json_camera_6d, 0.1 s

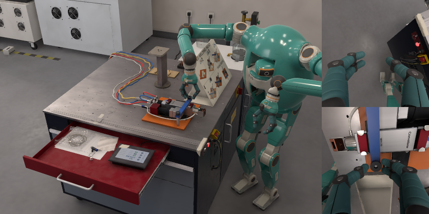R 167 -63 2133, 4 85 53, -90 -20 38, 28, tips 0 -24 146, 12 21 147, -12 22 147. L 483 103 1786, -26 92 30, -63 -39 67, 47, tips 0 33 146, 12 -32 146, -12 -31 146. Base. Camera 2002, -3 -84 -54
{"right": {"position": [0.167, -0.063, 2.133], "rotation": [-0.426, 0.496, -0.757, -0.904, -0.197, 0.380], "gripper": 0.028, "thumb": [0.000, -0.024, 0.146], "index": [0.012, 0.021, 0.147], "middle": [-0.012, 0.022, 0.147]}, "left": {"position": [0.483, 0.103, 1.786], "rotation": [-0.734, 0.015, -0.679, -0.629, -0.395, 0.670], "gripper": 0.047, "thumb": [0.000, 0.033, 0.146], "index": [0.012, -0.032, 0.146], "middle": [-0.012, -0.031, 0.146]}, "base": [0.000, 0.000, 0.000]}

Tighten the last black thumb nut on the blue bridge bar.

{"right": {"position": [0.167, -0.064, 2.134], "rotation": [0.083, 0.524, -0.848, -0.996, 0.072, -0.052], "gripper": 0.033, "thumb": [0.000, -0.025, 0.146], "index": [0.012, 0.024, 0.147], "middle": [-0.012, 0.023, 0.147]}, "left": {"position": [0.483, 0.103, 1.786], "rotation": [-0.733, 0.014, -0.680, -0.629, -0.395, 0.670], "gripper": 0.047, "thumb": [0.000, 0.033, 0.145], "index": [0.012, -0.031, 0.146], "middle": [-0.012, -0.031, 0.146]}, "base": [0.000, 0.000, 0.000]}
